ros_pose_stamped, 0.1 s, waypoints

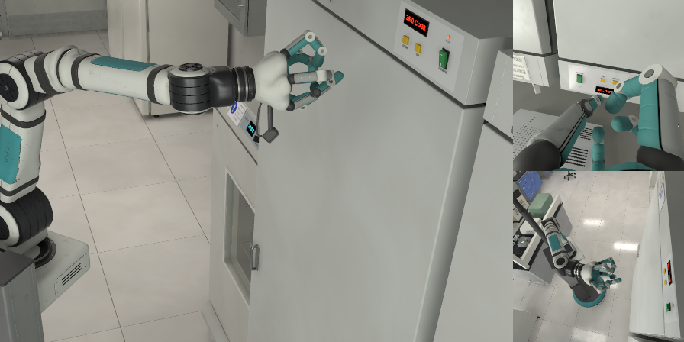R 156 -669 1891, 61 -79 5, 53 45 72, 20, tips 0 0 147, 26 -9 108, 16 22 108, -16 22 108, -26 -8 108. Camera -983 -1009 2373, 80 33 -50, 41 -91 5
pose: {position: {x: 0.1563, y: -0.6693, z: 1.8908}, orientation: {x: 0.523, y: 0.450, z: -0.038, w: 0.723}}
gripper: {position: 0.0198}
thumb: {thumb_x: 0.0000, thumb_y: -0.0002, thumb_z: 0.1467}
index: {index_x: 0.0257, index_y: -0.0086, index_z: 0.1080}
middle: {middle_x: 0.0158, middle_y: 0.0216, middle_z: 0.1082}
ring: {ring_x: -0.0159, ring_y: 0.0217, ring_z: 0.1081}
little: {little_x: -0.0260, little_y: -0.0081, little_z: 0.1084}

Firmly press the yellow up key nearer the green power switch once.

finished: true
